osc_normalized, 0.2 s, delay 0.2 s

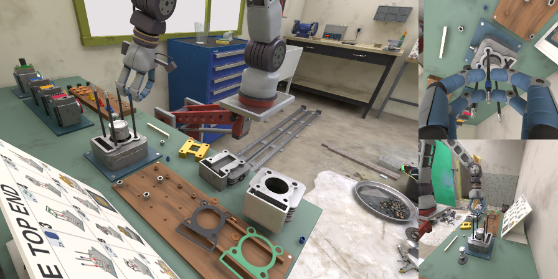R 188 -535 213, -26 -15 -96, 51 -86 0, 6, tips 18 -11 131, 18 11 131, -18 12 131, -18 -12 131. Camera 717 -840 445, -53 66 -53, 75 66 7

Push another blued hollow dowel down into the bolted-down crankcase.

[0.000, 0.000, 0.000, 0.000, 0.000, 0.000, 1.00, 0.000, 0.013, -0.009, 0.000, -0.017, -0.018, 0.000, -0.010, -0.011, 0.000, 0.007, -0.017]
